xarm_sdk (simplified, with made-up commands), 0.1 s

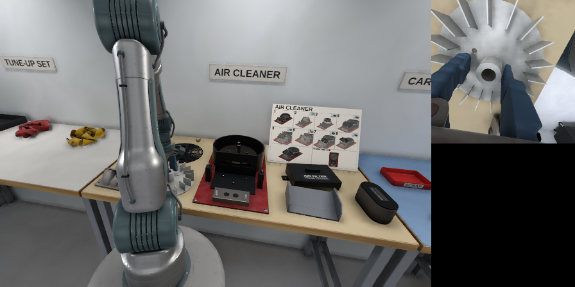R 382 -53 30, -1 0 -100, -84 55 0, 60. Base. Camera -322 -41 536, 85 -27 -45, -29 -96 2
arm.set_servo_cartesian([381.9, -52.7, 30.4, 179.7, -0.3, -123.3])
arm.set_gripper_position(565)
base.move(0.0, 0.0, 0.0)

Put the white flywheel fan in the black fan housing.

arm.set_servo_cartesian([384.7, -54.4, 23.2, 179.8, -0.3, -123.3])
base.move(0.1, 0.0, 0.0)
